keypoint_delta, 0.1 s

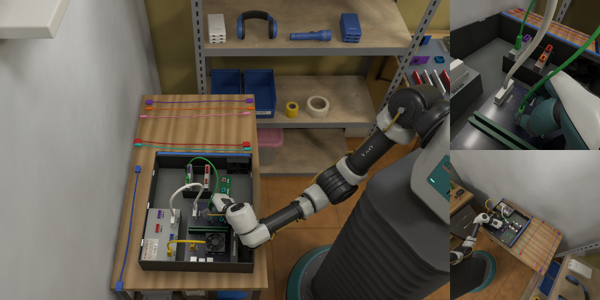R -55 1167 586, -39 92 -4, -13 -1 99, 2, tips 17 34 124, 16 58 125, 7 45 63, -10 43 56, -22 42 51. Base. Camera 1215, 0 81 59, 100 0 0

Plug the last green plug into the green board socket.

R502511500501500504502500495t501534483i507467481m500500500r500500500l500500501 B500500500
